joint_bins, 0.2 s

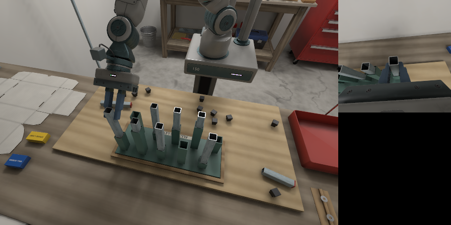R joints 59 34 36 107 53 7 -85, 640 -256 206, 73 0 -68, 0 -100 0, 19. Torso joints 571. Base. Camera 873 -30 559, -61 -16 -77, -24 97 -1

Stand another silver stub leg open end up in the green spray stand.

136 137 139 130 127 118 121 1 128 128 128 128
